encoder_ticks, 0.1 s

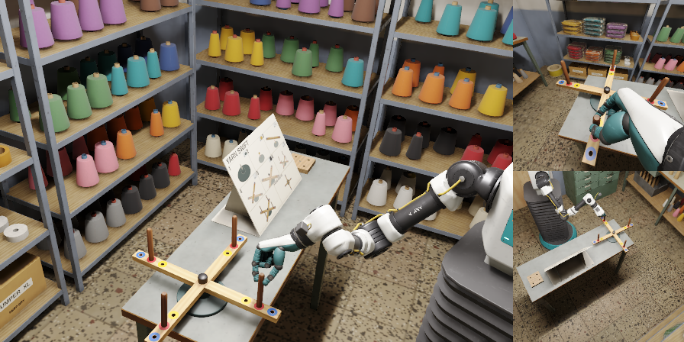R joints 23 32 107 2 -90 87, 541 -450 161, 54 14 -83, 25 -97 0, 4, tips 16 33 124, 16 59 126, 6 44 65, -10 42 58, -21 41 53. Torso joints 354. Base. Camera 1226 139 1044, -63 -58 -52, -70 71 6
2309,2408,3269,2072,1028,3032,4,16,33,124,16,59,126,6,44,65,-10,42,58,-21,41,53,354,0,0,2048

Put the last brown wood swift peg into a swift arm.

2313,2404,3266,2067,1028,3029,0,16,37,124,16,55,125,6,44,66,-10,42,57,-21,41,52,354,0,0,2048
